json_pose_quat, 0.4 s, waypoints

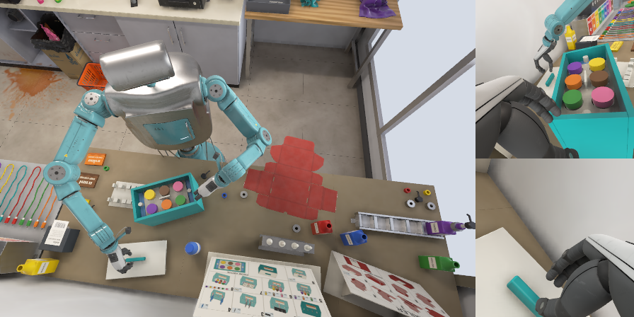R 655 -271 99, 0 4 -100, 100 4 0, 28, tips 15 26 124, 21 68 125, 4 69 125. L 420 121 262, -28 -25 -93, -61 79 -3, 50, tips 15 -14 124, 21 -79 125, 4 -80 125. Base. Camera 690 238 1205, -38 5 -93, 16 99 -1
{"right": {"position": [0.655, -0.271, 0.099], "rotation": [0.012, -0.693, -0.721, -0.013], "gripper": 0.028, "thumb": [0.015, 0.026, 0.124], "index": [0.021, 0.068, 0.125], "middle": [0.004, 0.069, 0.125]}, "left": {"position": [0.420, 0.121, 0.262], "rotation": [0.173, 0.312, -0.931, 0.075], "gripper": 0.050, "thumb": [0.015, -0.014, 0.124], "index": [0.021, -0.079, 0.125], "middle": [0.004, -0.080, 0.125]}, "base": [0.000, 0.000, 0.000]}

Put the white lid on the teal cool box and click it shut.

{"right": {"position": [0.658, -0.270, 0.037], "rotation": [-0.001, -0.733, -0.680, 0.001], "gripper": 0.027}, "left": {"position": [0.420, 0.121, 0.263], "gripper": 0.051}}
